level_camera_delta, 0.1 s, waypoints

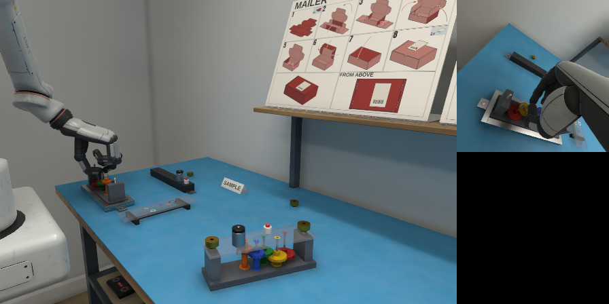R -385 296 977, 8 100 5, 88 -10 47, 0, tips 25 55 155, 27 76 158, 9 61 106, -14 57 94, -30 56 85. Base. Camera 361, 0 23 97, 100 1 0

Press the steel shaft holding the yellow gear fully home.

R502500500t500501500i500497497m500500499r500500499l501500500 B500500500
